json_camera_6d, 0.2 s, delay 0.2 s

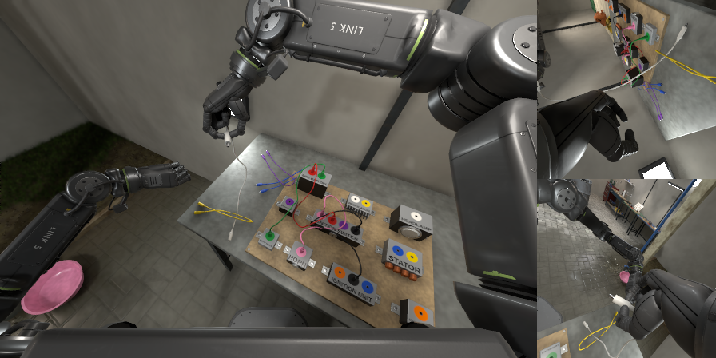R -83 -81 364, 2 77 64, -99 11 -10, 0, tips 15 30 89, 15 48 91, 5 38 53, -9 36 47, -18 35 42. L -264 -19 542, 13 -34 93, -99 -12 9, 7, tips 14 -26 91, 15 -53 92, 5 -36 62, -8 -34 55, -18 -33 50. Base. Head 0 50. Camera 622, 0 -64 -77
{"right": {"position": [-0.083, -0.081, 0.364], "rotation": [0.151, 0.631, -0.761, -0.988, 0.114, -0.102], "gripper": 0.000, "thumb": [0.015, 0.030, 0.089], "index": [0.015, 0.048, 0.091], "middle": [0.005, 0.038, 0.053], "ring": [-0.009, 0.036, 0.047], "little": [-0.018, 0.035, 0.042]}, "left": {"position": [-0.264, -0.019, 0.542], "rotation": [-0.081, 0.934, 0.348, -0.988, -0.121, 0.093], "gripper": 0.007, "thumb": [0.014, -0.026, 0.091], "index": [0.015, -0.053, 0.092], "middle": [0.005, -0.036, 0.062], "ring": [-0.008, -0.034, 0.055], "little": [-0.018, -0.033, 0.050]}, "base": [0.000, 0.000, 0.000], "head": [0.001, 0.873]}

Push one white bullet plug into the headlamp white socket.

{"right": {"position": [-0.069, -0.158, 0.277], "rotation": [0.190, 0.818, -0.543, -0.981, 0.140, -0.132], "gripper": 0.000, "thumb": [0.017, 0.045, 0.081], "index": [0.019, 0.035, 0.083], "middle": [0.005, 0.038, 0.053], "ring": [-0.009, 0.036, 0.046], "little": [-0.018, 0.035, 0.043]}, "left": {"position": [-0.264, -0.019, 0.542], "rotation": [-0.082, 0.934, 0.348, -0.988, -0.121, 0.093], "gripper": 0.006, "thumb": [0.014, -0.025, 0.091], "index": [0.014, -0.053, 0.092], "middle": [0.006, -0.036, 0.062], "ring": [-0.008, -0.034, 0.055], "little": [-0.018, -0.033, 0.049]}, "base": [0.000, 0.000, 0.000], "head": [-0.002, 0.874]}
